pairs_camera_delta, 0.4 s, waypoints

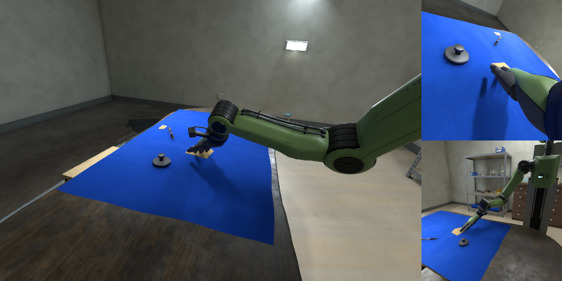R -20 92 650, -4 94 33, -28 -33 90, 29, tips 56 104 75, 27 143 97, 4 153 103, -17 145 97. Camera 939, 7 -91 -42

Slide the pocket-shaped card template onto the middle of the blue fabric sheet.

position x=-9 y=-26 z=+58 rotation rx=-0.5 ry=+7.3 rz=+3.4 grip=+1 thumb thumb_x=+0 thumb_y=+0 thumb_z=+0 index index_x=+0 index_y=+0 index_z=+0 middle middle_x=+0 middle_y=+1 middle_z=-4 ring ring_x=+0 ring_y=+0 ring_z=+0
